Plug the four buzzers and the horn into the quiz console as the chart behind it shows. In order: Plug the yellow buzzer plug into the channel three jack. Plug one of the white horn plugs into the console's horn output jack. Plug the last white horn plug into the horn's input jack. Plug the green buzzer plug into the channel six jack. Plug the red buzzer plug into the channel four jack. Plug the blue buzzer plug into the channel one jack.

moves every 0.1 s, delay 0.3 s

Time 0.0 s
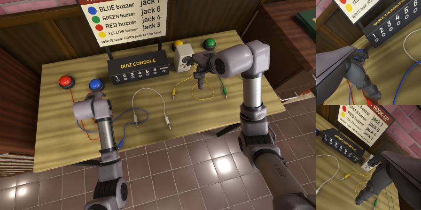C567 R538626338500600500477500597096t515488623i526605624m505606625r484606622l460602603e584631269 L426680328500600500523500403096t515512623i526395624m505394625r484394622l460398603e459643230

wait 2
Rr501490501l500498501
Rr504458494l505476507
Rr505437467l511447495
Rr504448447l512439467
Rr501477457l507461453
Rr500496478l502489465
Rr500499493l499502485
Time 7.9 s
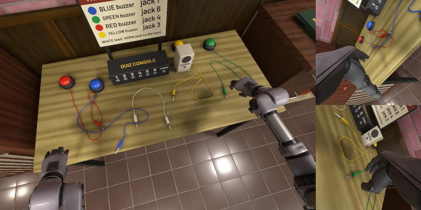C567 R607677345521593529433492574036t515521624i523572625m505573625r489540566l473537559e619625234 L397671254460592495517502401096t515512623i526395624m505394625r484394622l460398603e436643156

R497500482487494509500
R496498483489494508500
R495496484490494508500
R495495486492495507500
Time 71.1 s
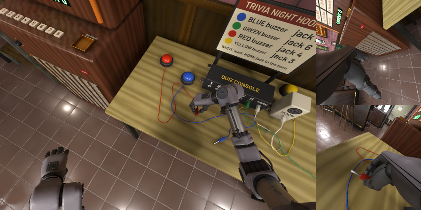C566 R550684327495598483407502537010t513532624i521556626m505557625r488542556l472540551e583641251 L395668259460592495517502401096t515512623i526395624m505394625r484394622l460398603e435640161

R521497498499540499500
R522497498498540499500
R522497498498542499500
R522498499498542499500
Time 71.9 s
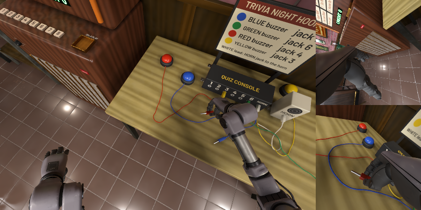C566 R569681326482598493506508599010t513532624i521556625m505557625r488542556l472540551e593642225 L395668259460592495517502401096t515512623i526395624m505394625r484394622l460398603e435640161

R521500502498542500500
R521501503498541500500
R521502504498542501500
R520503504498542501500
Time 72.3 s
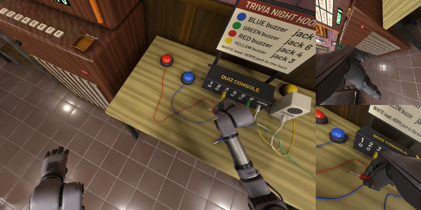C566 R578680326479598503560511579010t513532624i521556625m505557625r488542556l472540551e586644225 L395668259460592495517502401096t515512623i526395624m505394625r484394622l460398603e435640161

R520503505498541501500
R519504506498541502500
R518505508499541502500
R517505509499541502500
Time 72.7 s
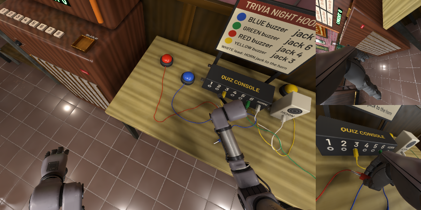C566 R585681328481597512591513539010t513532624i521556625m505557625r488542556l472540551e581646230 L395668259460592495517502401096t515512623i526395624m505394625r484394622l460398603e435640161

R514506510499537501500
R512506511500532501500t506531487r500501500
R510507512500522501500
R510507513500512500500
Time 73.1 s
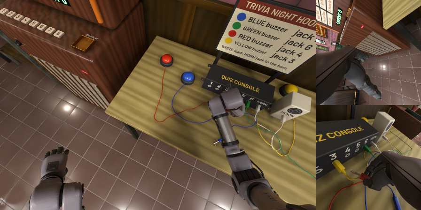C566 R594683332488597521596517476010t513532624i521556625m505557625r488542556l472540551e577644247 L395668259460592495517502401096t515512623i526395624m505394625r484394622l460398603e435640161

R507505509
R502502503500501500500
hold
R500500500
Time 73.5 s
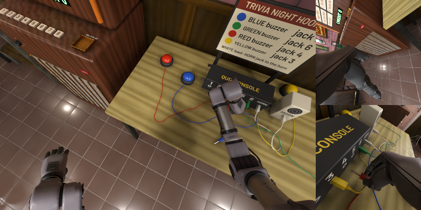C566 R598686337492597524588517456010t514532624i521557626m505557625r488543556l472540551e576642254 L395668259460592495517502401096t515512623i526395624m505394625r484394622l460398603e435640161

R501499501
R504499504499501500500
R506498507499502500500
R507498510
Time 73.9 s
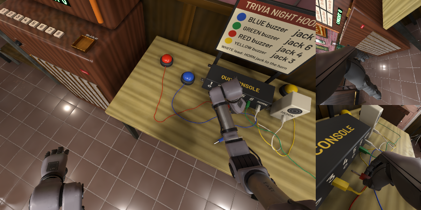C566 R598686337492597523588518456010t514532624i521557626m505557625r488543556l472540551e576641255 L395668259460592495517502401096t515512623i526395624m505394625r484394622l460398603e435640161

R505500509
R504500507
R503500506
R503500506
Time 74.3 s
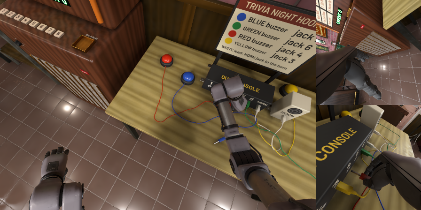C566 R600686340493597523587517454010t514532624i521557626m505557625r488543556l472540551e576639259 L395668259460592495517502401096t515512623i526395624m505394625r484394622l460398603e435640161

R502500505
R501500503
hold
R500500500
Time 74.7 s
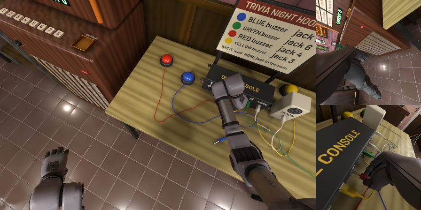C566 R601686343493597523587517454010t514532624i521557626m505557625r488543556l472540551e576638261 L395668259460592495517502401096t515512623i526395624m505394625r484394622l460398603e435640161

hold
R501500501
R503499505
R505497511501500500500
R505495514
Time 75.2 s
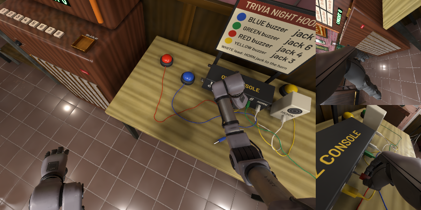C566 R602686343493597523587517454010t514532624i521557626m505557625r488543556l472540551e576638262 L395668259460592495517502401096t515512623i526395624m505394625r484394622l460398603e435640161

R506494516502500499500
R507493517
R507492518
R508493520
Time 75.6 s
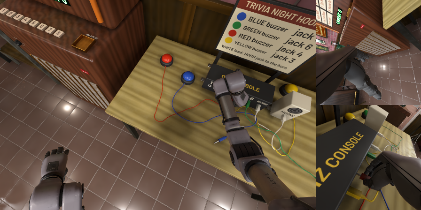C566 R603685346492597523587517454010t514532624i521557626m505557625r488543556l472540551e576636265 L395668259460592495517502401096t515512623i526395624m505394625r484394622l460398603e435640161

R508494519
R506494515
R505493513
hold
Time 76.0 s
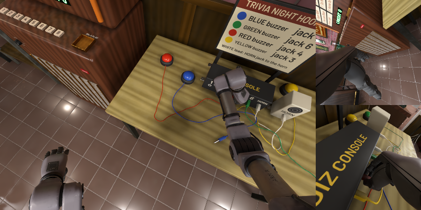C566 R605686350493597522587517454010t513532624i521557626m505557625r488543556l472540551e575634269 L395668258460592495517502401096t515512623i526395624m505394625r484394622l460398603e435639161

hold
R503495508
R501497504502499500500
R500499500500499500500
R499500498
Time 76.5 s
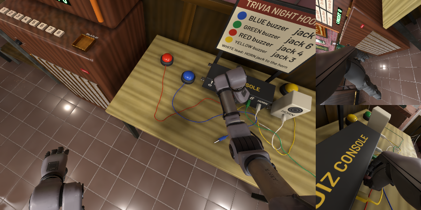C566 R605686350493597522587517454010t512532624i521557626m505557625r488543556l472540551e575634270 L395668258460592495517502401096t515512623i526395624m505394625r484394622l460398603e435639161

R499501498500500500500t505531487
hold
hold
R500500500t502516495i499491497m500493497
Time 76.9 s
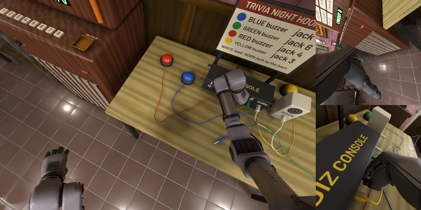C566 R605686349493597522588517455010t514532624i521557626m505557625r488543556l472540551e575635268 L395668259460592495517502401096t515512623i526395624m505394625r484394622l460398603e435640161

R500500501t501500500i500499500m500499500
Rt500499500i500501500m500501500
R500498500
R497491494t500500499i500501500m500501500
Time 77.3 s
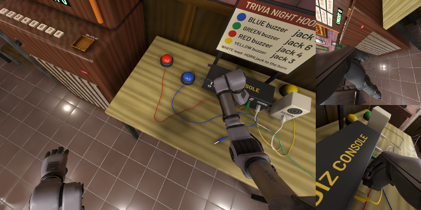C566 R605686349493597522587517455011t514531625i521557626m505558626r488543556l472540551e575635268 L395668259460592495517502401096t515512623i526395624m505394625r484394622l460398603e435640161

R495484487500499500500i500501500
R492481479500491500500t500496500i500504499m500504499
R490482472499481499500t500493500i501509499m500508499r500498504l500499504
R489486469499471498500t501491501i501512500m500511500r500497506l501498505
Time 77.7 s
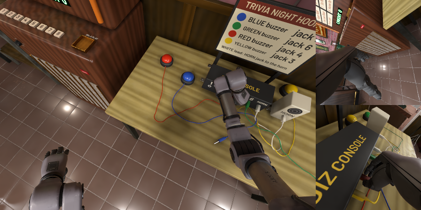C566 R604682346493597522588517455014t514530624i521559626m505560626r488543556l472540551e577636265 L395668259460592495517502401096t515512623i526395624m505394625r484394622l460398603e435640161

R490492470499464498500t501493500i501510500m500510500r500498508l501498506
R490495471500459498500t501497500l500499505
R491497472500459497500r500500504
R490500472501459497500
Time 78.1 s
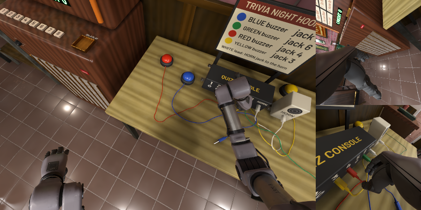C566 R599677335487598518598514490033t515522625i523570626m505570625r489540562l473538556e583642248 L395668259460592495517502401096t515512623i526395624m505394625r484394622l460398603e435640161

R491501472501460498500
R491502471501459499500
R491503471502459499500
R490505471503459499500
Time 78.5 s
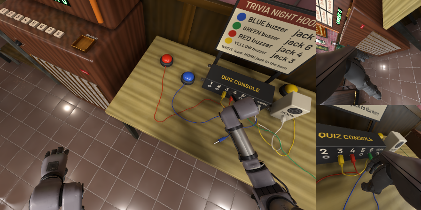C566 R595676322484598509588510547037t515521624i523573625m505573625r489540566l473538559e596640226 L395668259460592495517502401096t515512623i526395624m505394625r484394622l460398603e435640161

R490507472502460500500
R491508472502459500500
R492509473503459500500
R491511472503459501500
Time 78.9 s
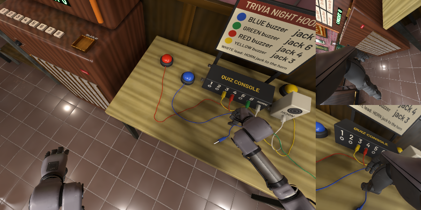C566 R591677312483599503553506584037t515521624i523573625m505573625r489540566l473538559e612629213 L395668259460592495517502401096t515512623i526395624m505394625r484394622l460398603e435640161

R491512474502460502500
R493513477502464502500
R496514481502469501500
R497517485501479501500
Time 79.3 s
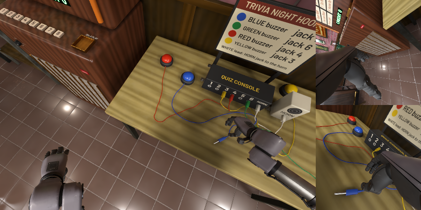C566 R586682298484599496490503599037t515521624i523573625m505573625r489540566l473538559e634602210 L395668259460592495517502401096t515512623i526395624m505394625r484394622l460398603e435640161

R497518490501489501500
R498512495500496500500
R499505498
hold
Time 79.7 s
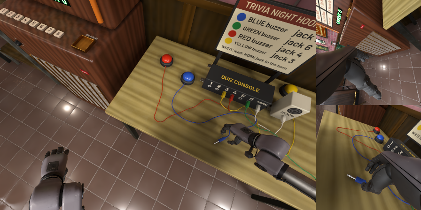C566 R585687292484598493460500592037t515521624i523573625m505573625r489540566l473538559e635598211 L395668259460592495517502401096t515512623i526395624m505394625r484394622l460398603e435640161

hold
R499507501t500502500i500499500m500499500
R498513503500500501500t500505500i500495500m500495500
R497515502t500505500
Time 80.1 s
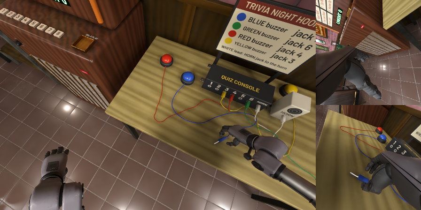C566 R585690291485599492458500591037t515521624i523573625m505573625r489540566l473538559e633602208 L395668259460592495517502401096t515512623i526395624m505394625r484394622l460398603e435640161

R499513501t500504500i500495500m500495500
R500509500t500504500i500495500m500495500
R500505500t500504500i500495500m500495500
Rt500504500i500495500m500495500
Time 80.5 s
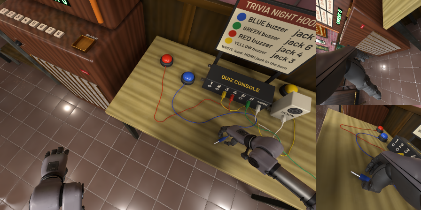C566 R584695292484598493458500591027t515526624i522568625m505568625r489540566l473538559e628610206 L395668259460592495517502401096t515512623i526395624m505394625r484394622l460398603e435640161

R500501501t500504500i500495500m500495500
Rt500504500i500495500m500495500
Rt500504500i500495500m500495500
Rt500499500i499495500m500498500
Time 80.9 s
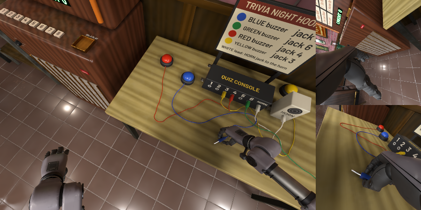C566 R584696292484598492458500591018t515530624i522562625m505563625r489540566l473538559e626612205 L395668259460592495517502401096t515512623i526395624m505394625r484394622l460398603e435640161

Rt501510497i500495498m500496498r500500499
Rt502522492i499491496m500491495r500500497l500500498
Rt503531487i499487494m500487493
Rt503529488r500500497l500500497
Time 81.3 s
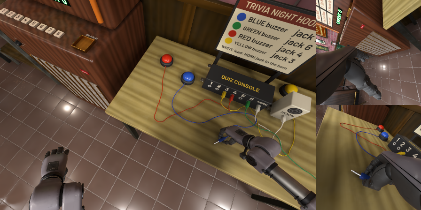C566 R584696292484598493458500591013t515530625i521558626m505559625r489540566l473538559e626612205 L395668259460592495517502401096t515512623i526395624m505394625r484394622l460398603e435640161

Ri499485494r500500497
R500498500l500500498
R499490503500501500500r500500497l500500498
R496481507500503500500
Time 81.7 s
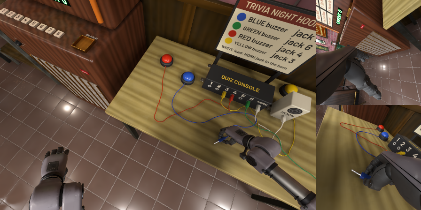C566 R584696292484598492458500591010t515533624i521558625m505558625r489540562l473538556e626612205 L395668259460592495517502401096t515512623i526395624m505394625r484394622l460398603e435640161

R492477514499512500500r500501497l500501498
R489478520498522499500
R487482524498532499500r500501498l500501498
R486485527498538500500
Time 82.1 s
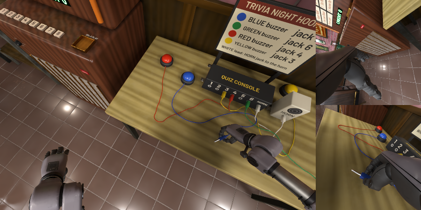C566 R583691294484598493461500592010t515533624i521558625m505558625r489540559l473538554e628610206 L395668259460592495517502401096t515512623i526395624m505394625r484394622l460398603e435640161

R486489528498539500500
R486491529497540500500r500501499l500501499
R486493530497540500500
R486495530497540501500
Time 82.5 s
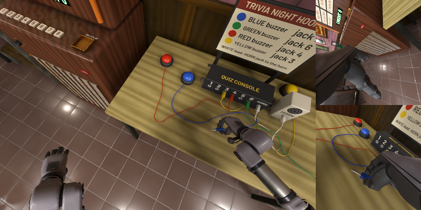C566 R578684304482598498507504600010t515533624i521558625m505558625r488541557l473539552e615624204 L395668259460592495517502401096t515512623i526395624m505394625r484394622l460398603e435640161

R486497531497540501500
R487498530497539501500
R487499532498541502500
R487500532498540502500
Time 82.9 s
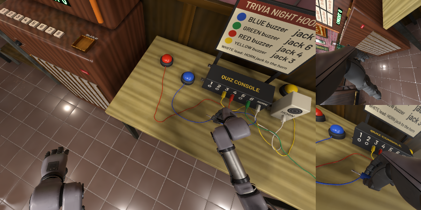C566 R572681318481598505565509576010t515533624i521558625m505558625r488542556l472540551e576647216 L395668259460591495517502401096t515512623i526395624m505394625r484394622l460398603e435640161

R489502532498540502500
R490503532499539502500
R492504532499539502500
R493505531500539503500
